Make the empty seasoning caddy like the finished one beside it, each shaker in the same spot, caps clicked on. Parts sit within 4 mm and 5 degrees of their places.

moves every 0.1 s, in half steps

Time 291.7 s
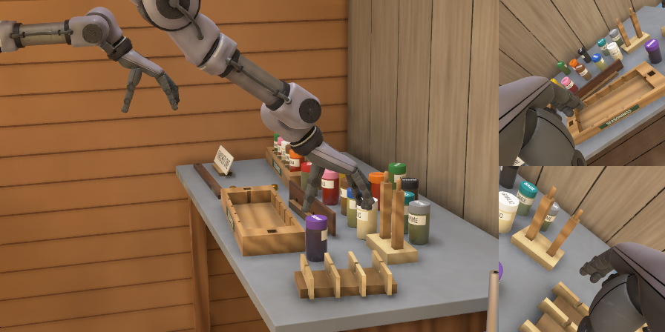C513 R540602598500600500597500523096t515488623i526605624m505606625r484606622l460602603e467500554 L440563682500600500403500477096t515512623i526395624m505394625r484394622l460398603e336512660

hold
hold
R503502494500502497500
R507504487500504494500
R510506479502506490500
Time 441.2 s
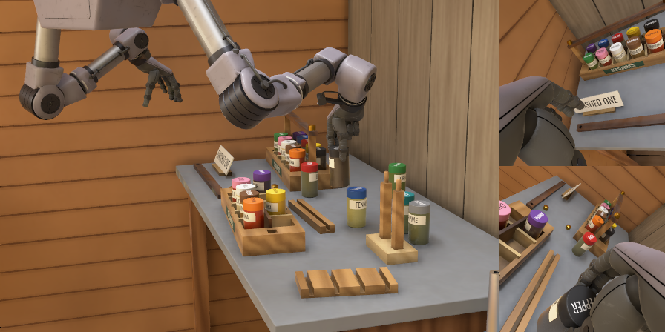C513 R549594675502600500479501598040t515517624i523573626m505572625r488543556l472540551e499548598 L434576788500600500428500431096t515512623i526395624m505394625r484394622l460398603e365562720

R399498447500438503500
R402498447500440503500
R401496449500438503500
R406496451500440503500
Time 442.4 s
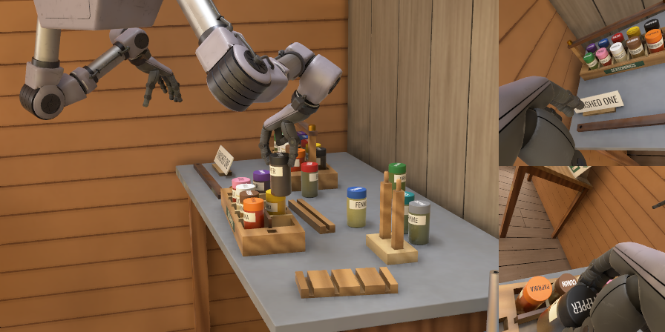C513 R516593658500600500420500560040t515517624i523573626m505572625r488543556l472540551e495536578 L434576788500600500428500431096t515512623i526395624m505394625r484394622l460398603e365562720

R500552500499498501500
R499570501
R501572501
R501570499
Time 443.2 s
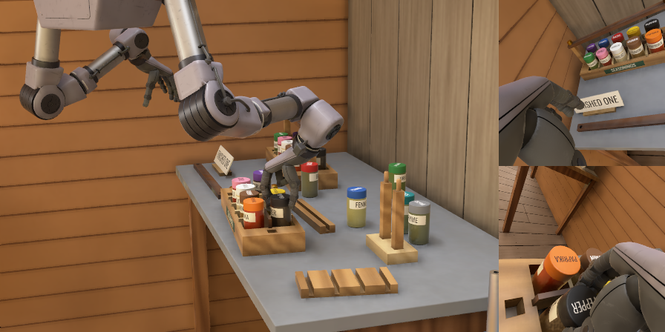C513 R516618658499600500419500559040t515517624i523573626m505572625r488543556l472540551e480553593 L434576788500600500428500431096t515512623i526395624m505394625r484394622l460398603e365562719

R500510500
R500504500
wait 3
Rt502519496i499491498m500491497
Rt501506499i500497499m500497499
Rt500499500i500501500m500501500
hold
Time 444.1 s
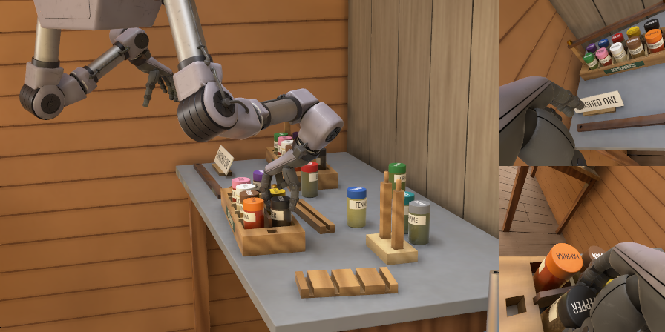C513 R516619658500600500420500559043t515516624i523574625m505573626r488543556l472540551e479554594 L434576788500600500428500431096t515512623i526395624m505394625r484394622l460398603e365562720

Ri500501500m500501500
Rt500499500i500501500m500501500
Rt500498500i500503500m500503500
Rt500494500i501507500m500508500r500499503l500499502
Rt500492500i501509500m500510500r500499505l501498505
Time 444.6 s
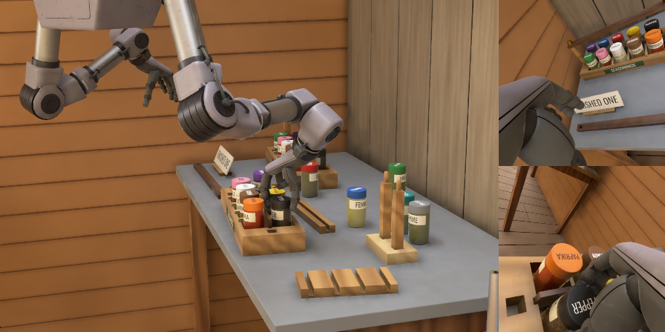C513 R516619658500600500420500559051t515513624i523579626m505578626r488542557l472540551e479553594 L434576788500600500428500431096t515512623i526395624m505394625r484394622l460398603e365562720

Rt500495500r500499505l501497506
Rr500499505l500499505
Rr500499505l500500504
R500496500r500499504l500500502
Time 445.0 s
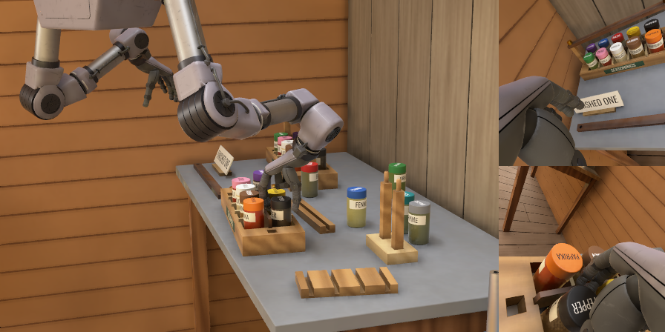C513 R516619658500600500420500559062t514508624i524585625m505585626r489541564l473538558e479553594 L434576788500600500428500431096t515512623i526395624m505394625r484394622l460398603e365562720

R500468500
R500438500
R501436499
R500454500
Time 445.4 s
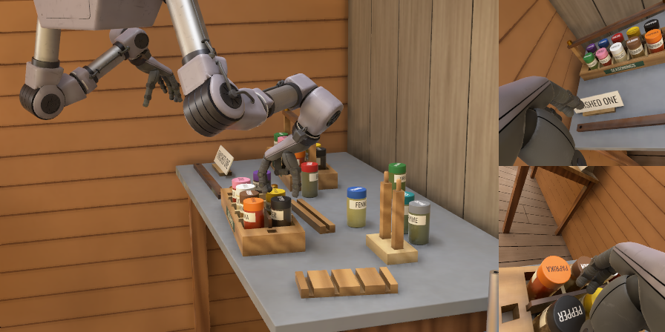C513 R516609657500600500419500559062t514508624i524585625m505585626r489540566l473538559e483549588 L434576788500600500428500431096t515512623i526395624m505394625r484394622l460398603e365562720

R499478501
R499492501
hold
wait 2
B500500496
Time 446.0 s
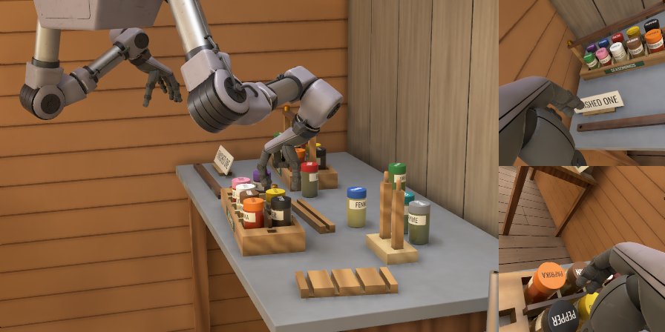C513 R516606658500600500420500559062t514508624i524585625m505585626r489540566l473538559e485547587 L434576788500600500428500431096t515512623i526395624m505394625r484394622l460398603e365562720

B500500488
B500500478
B500500470
B500500461
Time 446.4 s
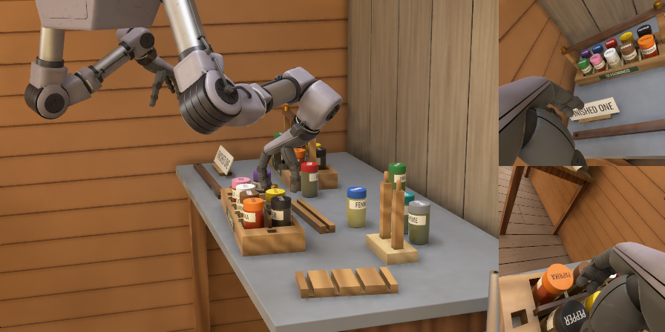C513 R515606652500600500423500564062t514508624i524585625m505585626r489540566l473538559e480547583 L441576787500600500424500435096t515512623i526395624m505394625r484394622l460398603e368562722

B500500454
B500500446
B500500439
B500500433
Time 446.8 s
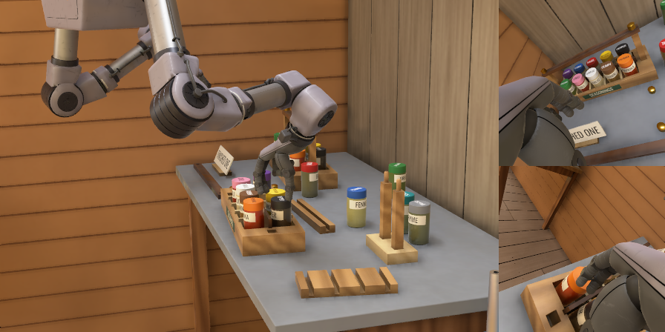C513 R511606637500600500434500575062t514508624i524585625m505585626r489540566l473538559e466547574 L459576781500600500415500448096t515512623i526395624m505394625r484394622l460398603e377562729

B500500428
B500500423
B500500421
B500500416
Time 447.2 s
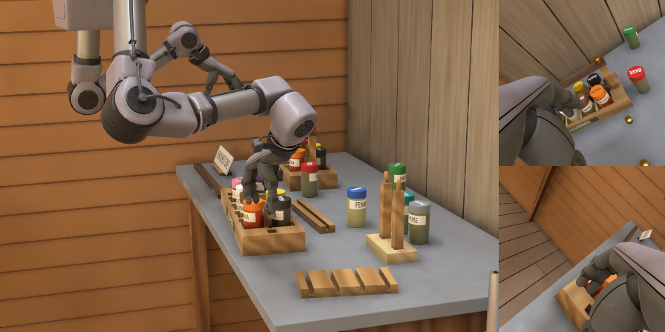C513 R502606617500600500452500588062t514508624i524585625m505585626r489540566l473538559e445547565 L483576769500600500405500468096t515512623i526395624m505394625r484394622l460398603e392563736

B501500416
B501500416
B500500416
B500500418
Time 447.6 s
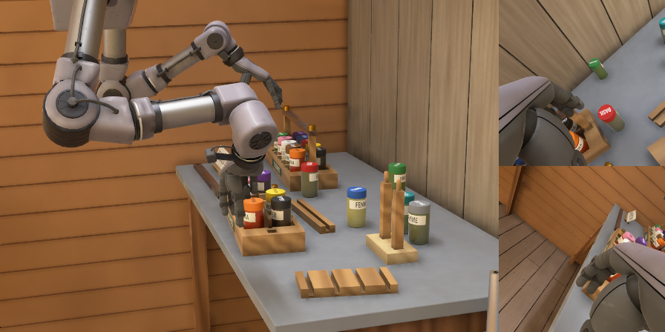C513 R488606597500600500475500597062t514508624i524585625m505585626r489540566l473538559e419547561 L507576749500600500400500492096t515512623i526395624m505394625r484394622l460398603e410563740

B500500420
B500500421
B500500426
B500500431
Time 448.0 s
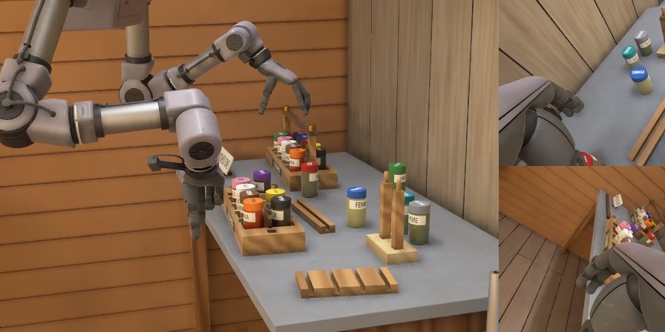C513 R472606584500600500495500600062t514508624i524585625m505585626r489540566l473538559e394547564 L521576729500600500401500513096t515512623i526395624m505394625r484394622l460398603e427563739

B500500439
B500500445
B500500452
B500500459
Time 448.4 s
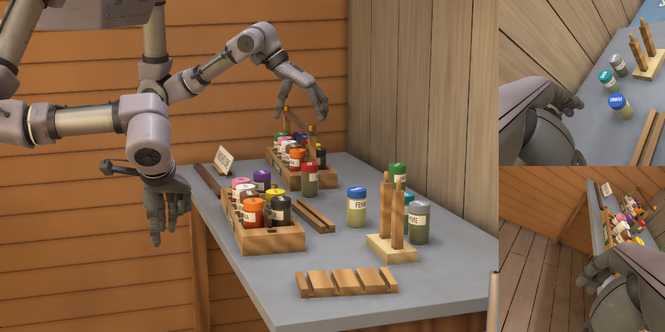C513 R455606575500600500515500599062t514508624i524585625m505585626r489540566l473538559e377547569 L531576708500600500405500532096t515512623i526395624m505394625r484394622l460398603e439563737

B500500468
B500500476
B500500485
hold
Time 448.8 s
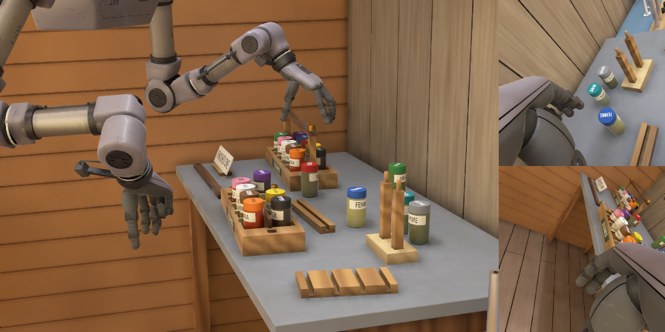C513 R448606572500600500522500597062t514508624i524585625m505585626r489540566l473538559e370547572 L534576699500600500408500539096t515512623i526395624m505394625r484394622l460398603e444562735

hold
hold
B500500499
Lr501508501l500501501
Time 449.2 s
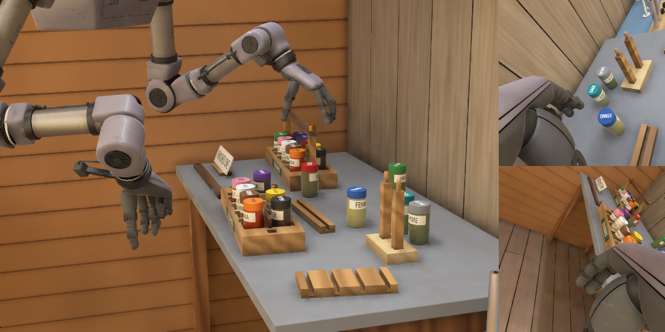C513 R447606572500600500522500597062t514508624i524585625m505585626r489540566l473538559e370547572 L534576699500600500408500539096t515512623i526395624m505394625r484394622l460398603e444562735

Lr503538496l504520506
Lr505562470l511551497
Lr504551450l512560470
Lr501524456l507537452
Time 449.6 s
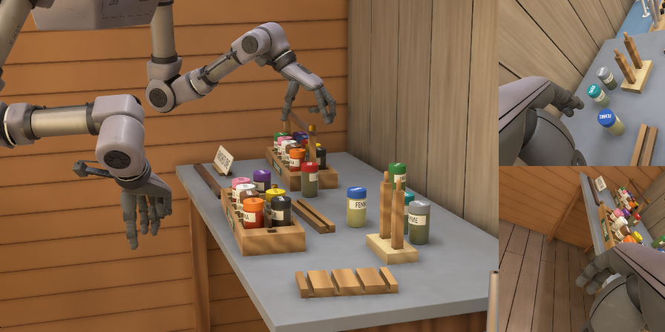C513 R447606572500600500523500597062t514508624i524585625m505585626r489540566l473538559e370547572 L534576699500600500408500539096t515512623i526395624m505394625r489457591l471452597e444562735

Ll502512465
Lr500501493
Lr500499495l500500496
R506494497500510500500 L513516493500498500500t500497501i500503501m500503500l500499497
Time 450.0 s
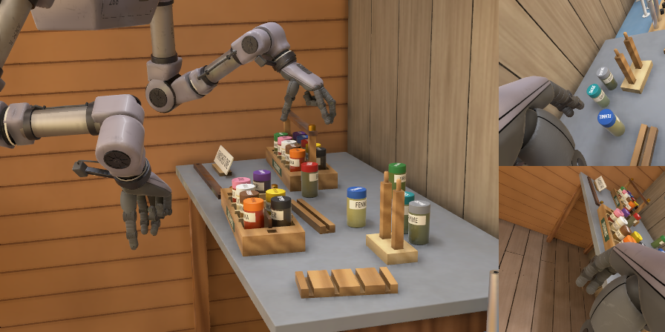C513 R447606572500600500523500597062t514508624i524585625m505585626r489540566l473538559e370547572 L534576699500600500408500539096t515512623i526395624m505394625r489461569l473464563e444562735

R517482492500530500500 L536544482500494500500t500493501i499507501m500507500
R526470486500546500500 L556566471500492500500t500491501i499509501m500510500
R530466485500556500500 L566576467500490500500t500490500i499509500m500510500
R533464488500560500500 L569582467501488499500t500490500i499509500m500510500
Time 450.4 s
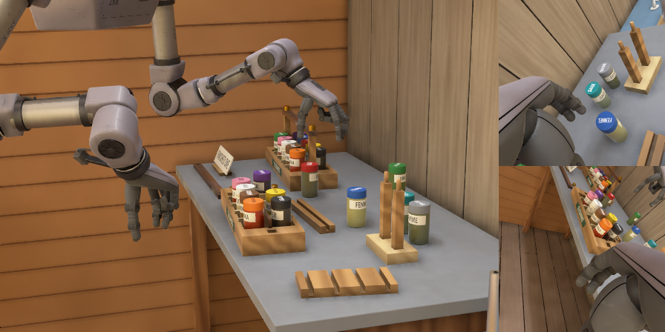C513 R452601570499600500550500587062t514508624i524585625m505585626r489540566l473538559e366542567 L544588694499600500406499534082t515502624i525405626m505404625r489460566l473463560e448564724

R533464488499560499500 L570584466501488499500t500490500i499510500m500510500
R533464488500558497500 L567580466500490497500t500490501i500504500m500505500r500500499l500500499
R534464487500560497500 L566578467500490497500t500498500i500499500m500501500r500500499
R534464487500558500500 L554564473501490499500t500499500i500501500m500502500r500500501
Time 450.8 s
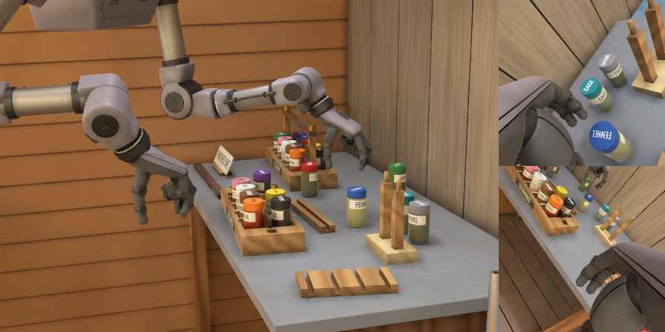C513 R459593567500600500582500557062t514508624i524585625m505585626r489540566l473538559e361537564 L559605687499600500404499527064t515491625i524412626m505412625r489460565l473463559e458564713

R533464488500558500500 L539546480t500495500i500503500m500504500r500500501
R533464488499558499500 L523526489500496497500t501482499i499509500m500509499r500500497l500499498
R533466488499560499500 Lt500501500i500500499m500501500r500500499l500500501
R534466487499558499500 Li500498500m500497501r500500501l500500501
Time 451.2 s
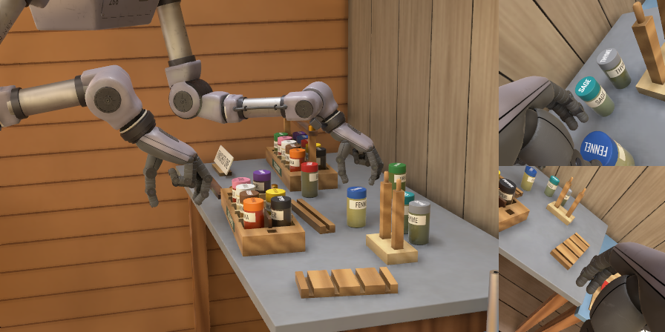C513 R466586564500600501598500518062t514508624i524585625m505585626r489540566l473538559e363544573 L564612684500600500403500523048t516482624i524418626m505419625r489460564l473462558e462563709

R534464487500558500500 L501500501500500500500i500497500m500496501r500500502
R531464486499556501500
R531466486499556501500
R527472491499548501500
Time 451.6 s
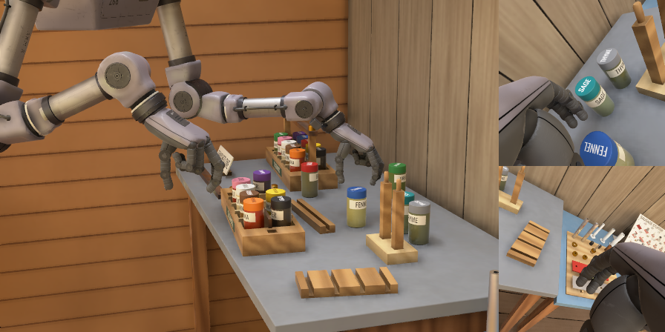C513 R473578561501600501597500476062t514508624i524585625m505585626r489540566l473538559e377558590 L564612684500600500403500523061t515491625i524415626m505415626r489460566l473462559e462563709

R517482495499532501500
R510488496499520501500 L499500499
hold
hold
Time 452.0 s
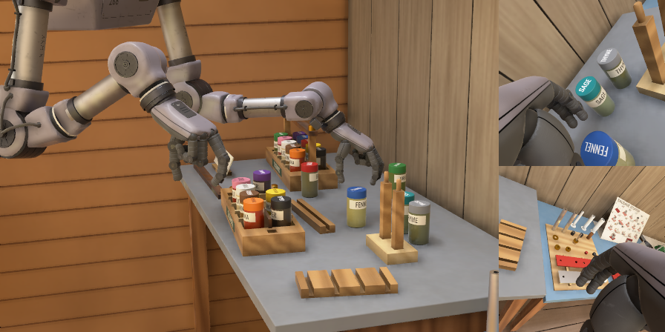C513 R476575561501600501592500461062t514508624i524585625m505585626r489540566l473538559e387562599 L564612684500600500403500523062t515491625i524415626m505415626r489460566l473462559e462563710

hold
L500516500500494500500t500498500i500501500m500502500
L500530500500488500500t500495500i500504500m500505500
L500538500500490500500i500504500m500506500
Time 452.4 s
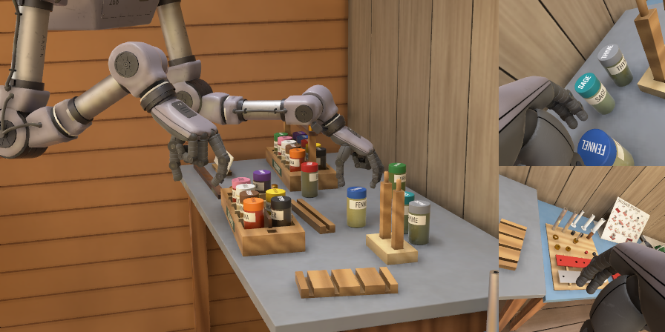C513 R476575561500600500592500461062t514508624i524585625m505585626r489540566l473538559e387562599 L564615684500600500402500519058t515490625i524416626m505417626r489460566l473462559e462563709

L501538499t500496500i500504500m500506500
L500532500500498500500t500496500i500505500m500506500
L500520500t500496500i500505500m500506500
L500510500t500496500i500505500m500506500
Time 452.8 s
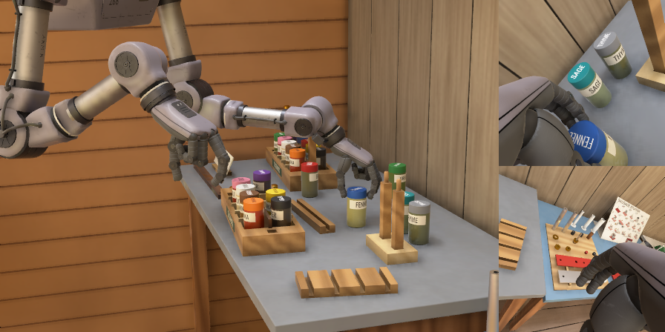C513 R475575560500600500592500461062t514508624i524585625m505585626r489540566l473538559e387562599 L564622684500600500401500517046t515485625i523422626m505425626r489460566l473462559e463563708

Lt500501500i499505500m500506500
Li499506500m500501500
Li499506500m500500499
Lt500498500i500501500m500503499
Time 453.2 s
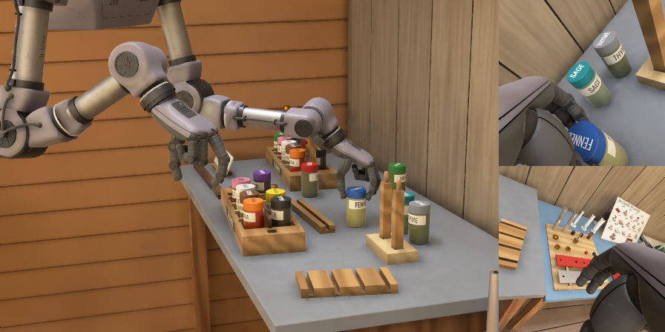C513 R476575560500600500592500461062t514508624i524585625m505585626r489540566l473538559e387562599 L564622684500600500401500517044t515487625i523428626m505428626r489460566l473462559e463563708

Lt501488499i500504499m500507498r500500499l500500499
Lt501480497i499508498m500510497r500500497l500500497
Lt502474495i499511497m500512496
L500498500r500500497l500500498
L496488501500504500500i499512497m500513496r500500497l500500498
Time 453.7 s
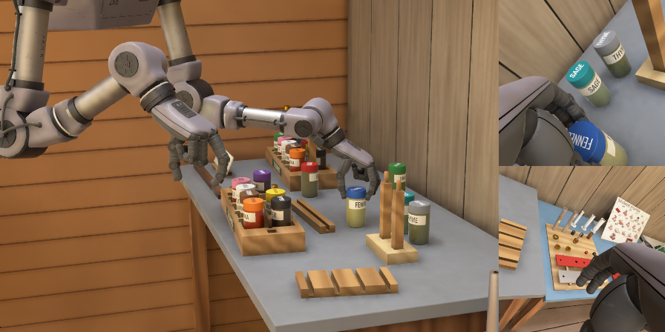C513 R475575560500600500592500461062t514508624i524585625m505585626r489540566l473538559e387562599 L564622684500600500401500517040t515484625i523428625m505429625r489460563l473462556e463563708

L490476504500510500500r500500497l500500498
L476470509500526500500r500500497l500500498
L462468515500540500500
L450468520500552500500r500499497l500499498
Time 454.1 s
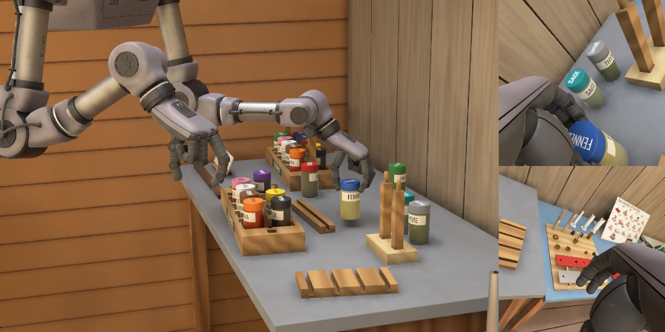C513 R476575560500600500592500461062t514508624i524585625m505585626r489540566l473538559e387562599 L559616686500600500406500533040t515485625i523429625m505430625r489460559l473462554e459564713

L446470522500558500500
L444472523500560500500
L443472521499562501500r500499499l500499498
L443474521499560501500
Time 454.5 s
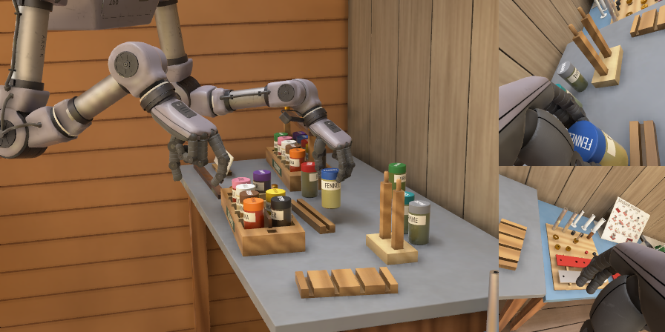C513 R475575561500600501592500461062t514508624i524585625m505585626r489540566l473538559e387562599 L548611690501600501428500569040t515485625i523429625m505430625r488459557l473461552e454563729

L442472523499562501500
L442472523499562501500r500499499l500499499
L443472521499562501500
L443474521500560503500
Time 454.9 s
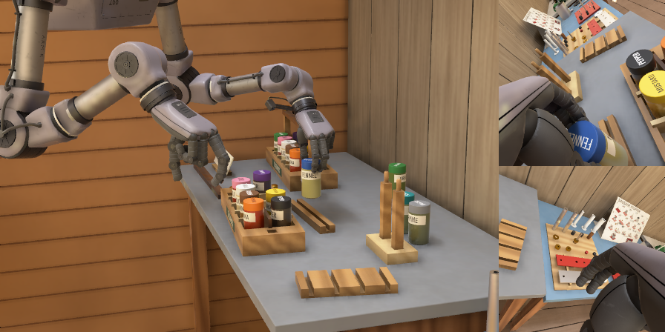C513 R475575561500600501592500461062t514508624i524585625m505585626r489540566l473538559e387562599 L537605694501600501460500591040t515485625i523429625m505430625r488457556l472460551e453559746

L442472523500562503500
L442472523500562503500
L443472521499560501500
L443472521499560501500
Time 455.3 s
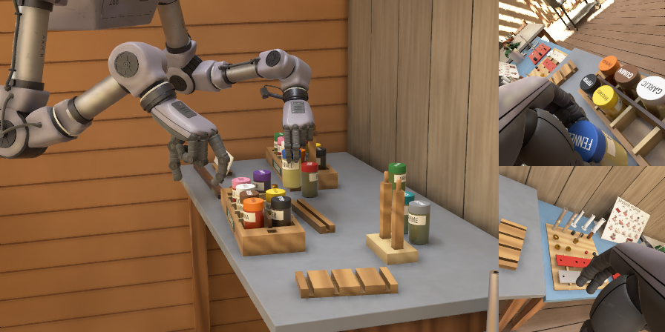C513 R476575561500600500592500461062t514508624i524585625m505585626r489540566l473538559e387562599 L523599699501600500508500600040t515485625i523429625m505430625r488457556l472460550e456552759

L443472524500562503500
L444474523500558503500
L449478519500554503500
L462482515500542503500
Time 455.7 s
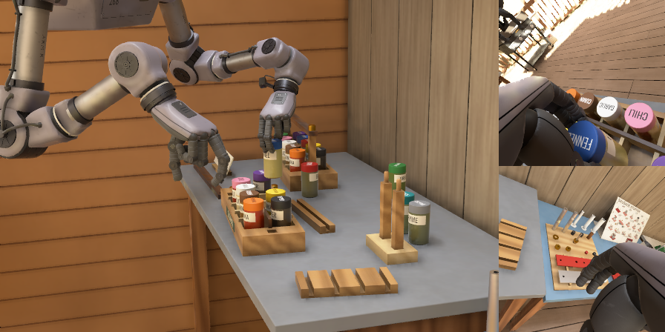C513 R475575561500600500592500461062t514508624i524585625m505585626r489540566l473538559e387562599 L511594703501600500548500588040t515485625i523429625m505430625r488457556l472460550e458547766

L477488511501526501500
L489492505501514501500
hold
L500500500
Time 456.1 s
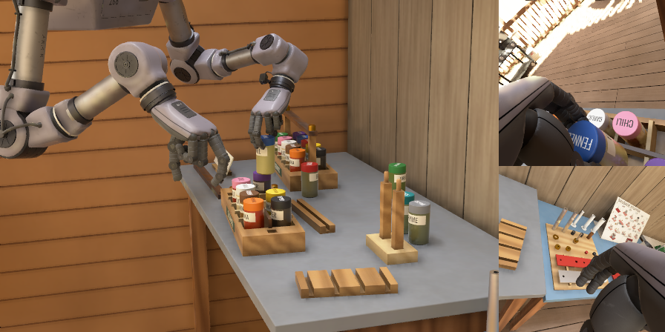C513 R475575560500600500592500461062t514508624i524585625m505585626r489540566l473538559e387562599 L508592705500600500559500581040t515485625i523429625m505430625r488457556l472460550e458547766

hold
hold
hold
L500520500499502499500
L500540500
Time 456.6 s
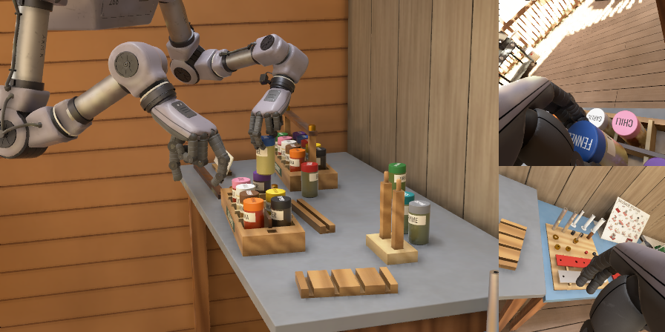C513 R476575561500600500592500461062t514508624i524585625m505585626r489540566l473538559e387562599 L508592705500600500559500581040t515485625i523429625m505430625r488457556l472460550e458548765

L499556499
L500560500
L500564500
L499562499
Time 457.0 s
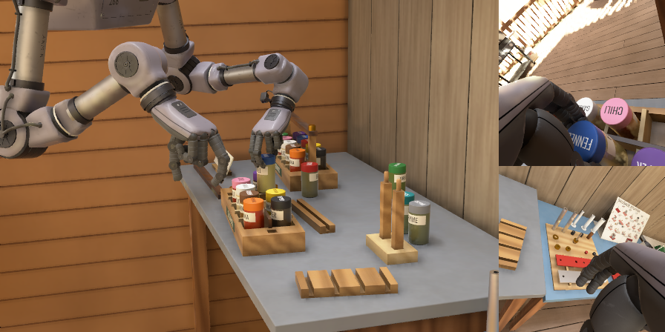C513 R475575561500600500592500461062t514508624i524585625m505585626r489540566l473538559e387562600 L508606705500600499560500580040t515485625i523429625m505430625r488457556l472460550e453554757

L499556499
L500548500
L501536501
L501526501
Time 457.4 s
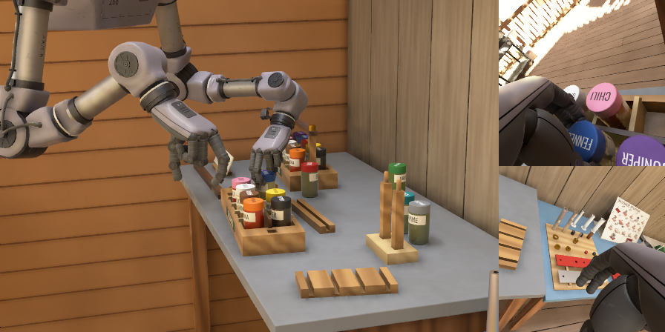C513 R475575560500600500592500461062t514508624i524585625m505585626r489540566l473538559e387562600 L508617705500600499560500580040t515485625i523429625m505430625r488457556l472460550e451557750

L500516500
L500508500
hold
L500500500
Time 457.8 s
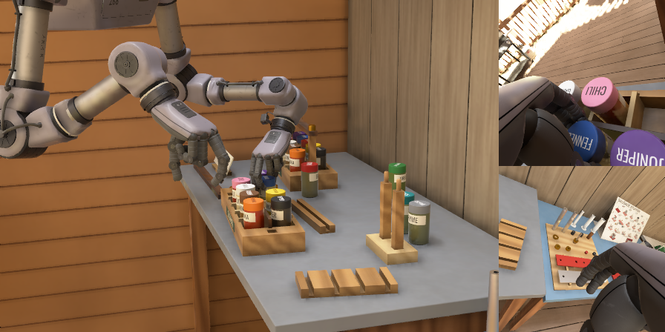C513 R476575561500600500592500461062t514508624i524585625m505585626r489540566l473538559e387562599 L508619705501600499560500580040t515485625i523429625m505430625r488457556l472460550e451558749

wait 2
Lt501487498i500506499m500507498
Lt501500500i500501500m500501500
Lt500501500i500499500m500499500
hold
Lt499500500i500499500m500499500
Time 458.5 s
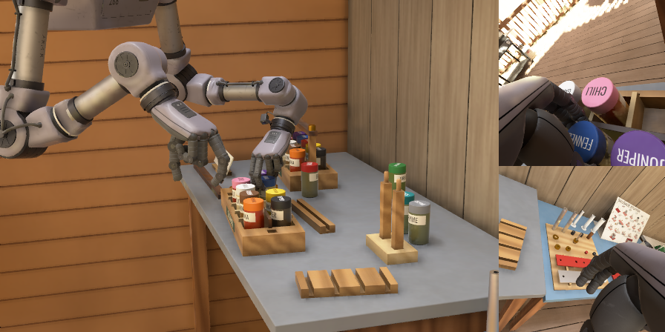C513 R475575560500600500592500461062t514508624i524585625m505585626r489540566l473538559e387562599 L508619705501600499560500580044t515487625i523427625m505428626r488457556l472460550e451558749

Li500499500m500499500
Lt500504500i501495500m500495500
Lt500506500i501491500m500487500r500502505l500501504
Lt500507500i501490500r500503506
